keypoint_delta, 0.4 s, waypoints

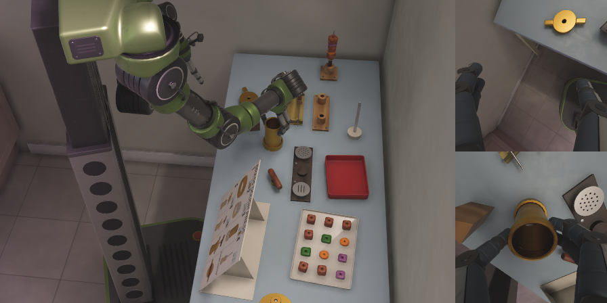R 102 1560 1427, 2 100 -3, 77 -4 -63, 47, tips 0 -32 144, 12 31 146, -12 33 146. L -163 1444 1629, 31 88 37, 26 29 -92, 126, tips 0 75 145, 12 -74 147, -12 -74 147. Base. Camera 2409, -3 76 64, 100 3 0

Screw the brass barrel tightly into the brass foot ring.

R504506501551500507433500489t500532489i500473492m500472491 L501500500 B500500500
